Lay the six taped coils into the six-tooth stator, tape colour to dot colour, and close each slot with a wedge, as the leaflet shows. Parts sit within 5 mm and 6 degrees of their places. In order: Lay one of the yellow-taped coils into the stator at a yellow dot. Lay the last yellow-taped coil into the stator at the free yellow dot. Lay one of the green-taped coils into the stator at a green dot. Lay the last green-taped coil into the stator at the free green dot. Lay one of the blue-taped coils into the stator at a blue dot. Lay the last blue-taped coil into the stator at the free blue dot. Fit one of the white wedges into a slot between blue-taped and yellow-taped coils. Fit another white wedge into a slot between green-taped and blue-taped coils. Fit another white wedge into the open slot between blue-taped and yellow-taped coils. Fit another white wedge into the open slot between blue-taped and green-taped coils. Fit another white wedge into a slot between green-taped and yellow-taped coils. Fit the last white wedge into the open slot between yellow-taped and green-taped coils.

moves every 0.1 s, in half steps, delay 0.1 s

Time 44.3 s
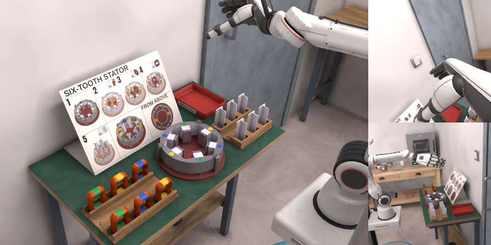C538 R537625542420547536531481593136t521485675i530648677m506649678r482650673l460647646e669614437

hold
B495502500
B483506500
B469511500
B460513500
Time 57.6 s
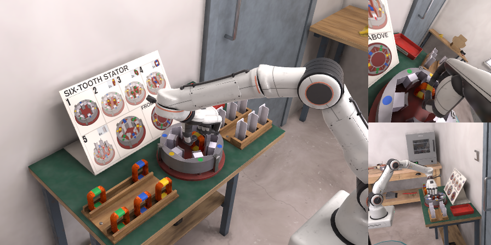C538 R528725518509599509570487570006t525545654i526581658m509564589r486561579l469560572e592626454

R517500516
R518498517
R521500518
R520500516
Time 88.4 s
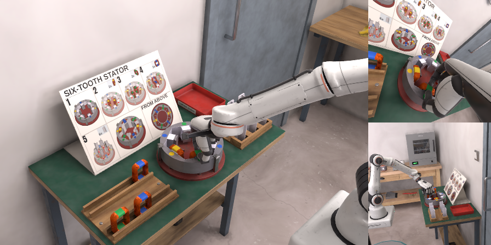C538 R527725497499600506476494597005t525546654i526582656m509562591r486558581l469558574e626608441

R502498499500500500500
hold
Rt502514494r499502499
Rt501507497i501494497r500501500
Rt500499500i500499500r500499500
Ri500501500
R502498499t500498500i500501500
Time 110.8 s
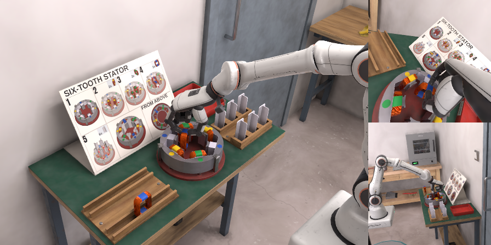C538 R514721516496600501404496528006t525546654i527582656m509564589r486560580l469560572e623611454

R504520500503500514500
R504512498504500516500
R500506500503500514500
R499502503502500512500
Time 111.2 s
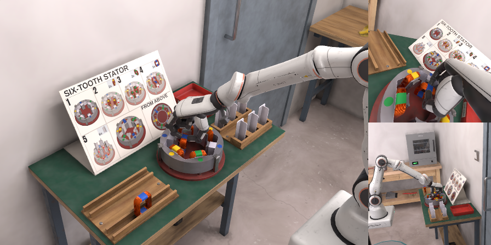C538 R514725516486599504405485528006t525546654i527582656m509564589r486560580l469560572e623611455

R493500504502500508500
R486498503
R478498505
R478498505
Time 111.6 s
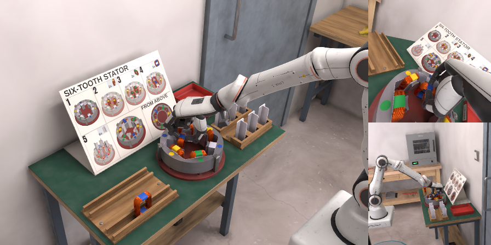C538 R511725517481598505406480528005t525547653i526583656m509564589r486560580l469560572e622611455

R478498505
R480498504t503514496r500502499
R486498503
R494498501
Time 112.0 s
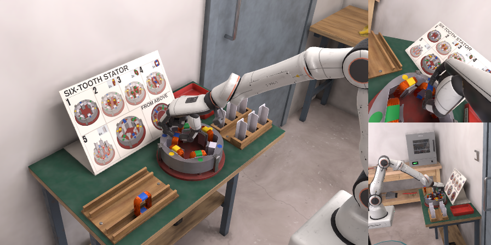C538 R506725519481598505406481528005t525547653i526583656m509564589r486561579l469560572e619613457

hold
hold
R501498497497500495500t501507498i501492497
R501496497496500488500t500499500i500499500
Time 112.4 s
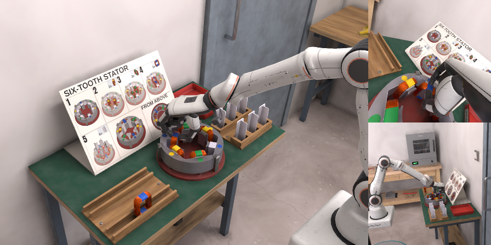C538 R506725519482598505406481528005t525547654i526583657m509564589r486561579l469560572e618613458

R499496498496500484500i500501500
R499496498495500482500t500499499i500502499
R502496499494500481500t501499499i500502499
R503496501495500478500t501498500i500502500
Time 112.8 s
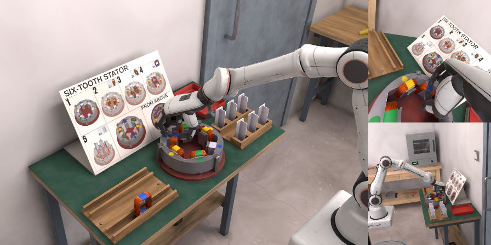C538 R506725518494600501404494528009t525544654i526585656m509564589r486561579l469560572e616614459

R503496501496500484500t500498500i500502500
Rt500499500
R503498501t500502500
hold
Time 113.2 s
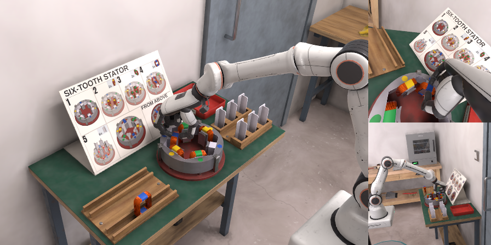C538 R506725518503600498404504528012t525543654i526587656m509564589r486561579l469560572e613616460

Rt499502501i499500500m500498508r500497507l501497506
Rt499505501i499496501m499498517r500496515l501496512
hold
Rt499500500i499500500
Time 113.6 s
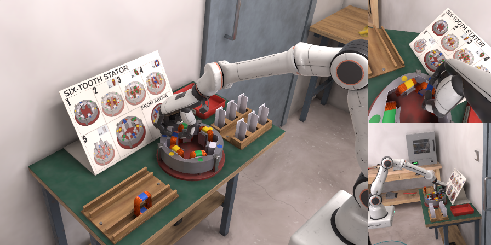C538 R506725519503600498404503528006t525546655i525586657m509561601r486557590l470556581e613616460

Rt501505497i501495497m500501500r500500499l501500500
Rt501511494i502490494m500500495r500500496l501500496
Rt502514494i503486493r500500496
R502496499502500508500m500500495r500500496l501501496
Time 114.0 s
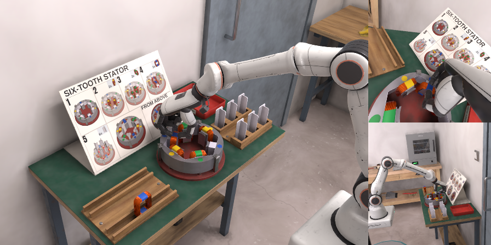C538 R506725519503600498404504528004t525548654i526585656m509562601r486557590l470556581e613616460

R502496499506500519500t501513495i502487494m500500496r500500496l501501496
R498496501506500519500m500500496r500501496
R488496504504500512500m500500496r500501496l500501497
R482496505500500500500t502513495i503486493m500500496r499501496l500501497
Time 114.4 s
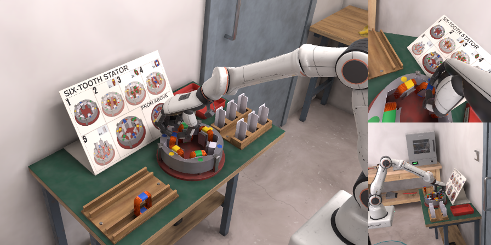C538 R505725519493600502404492528003t524549653i525585656m509562596r486558586l470557577e616615459

R483496502496500493500m500500496r499501496l500501497
R490496503498500492500m500501496r499501497l500501497
R496496502
Rm500502498r500502498l500501499
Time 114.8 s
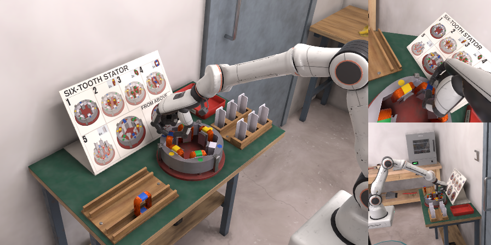C538 R502725520497600500404497528004t525548654i526584656m509562591r486559581l469559573e612616460

hold
Rt501513495i501489493
Rt500506498i500495497
Rt500499500i501500500m500499501r500499501
Ri501501500
Rt500499500i500502500
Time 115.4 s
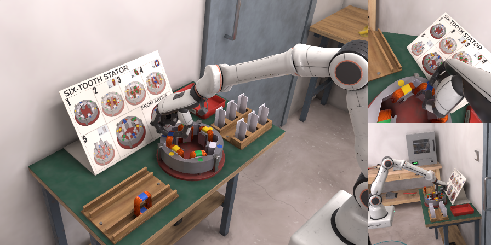C538 R502725520497600500404497528007t525545654i526584657m509563590r486559580l469559573e612616460

Rt500499500i499503500
Rt500497500i499504500
Rt500494501i499507500m500499506r500498504l500499502
Rt499493501i499506500m500500508r500498509l501497507
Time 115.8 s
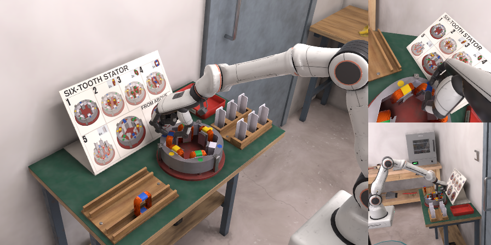C538 R502725520497600500404497528012t525542654i525588657m509563591r486559581l469559573e612616460

Rt499497500m500500509l500498505
Rt500501500m500500508r500499505l501497505
Rm500499506r500500503l501498504
Rt500502500m500500503r500500503
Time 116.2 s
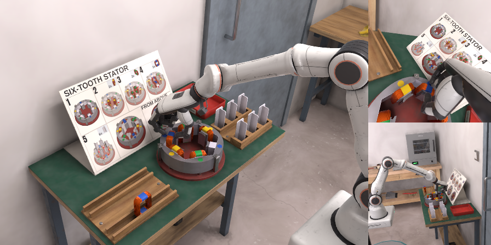C538 R502725520497600500404497528018t524539655i525593657m509562602r486556590l469555580e612616460

Rm500500502r500500503l501500503
R502496499r500500502
R502478499l500501502
R503456496500502500500m500500501
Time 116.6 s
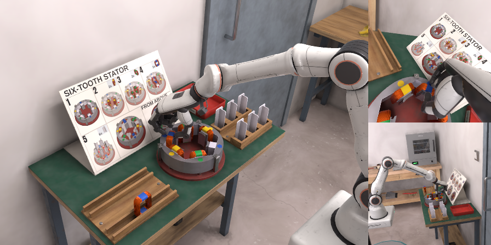C538 R502724520497600500404497528016t524540655i524593657m509562605r486557593l470555583e612616460

R496448475501506502500
R487462443500512500500
R482476424500516500500
R482490424500516500500
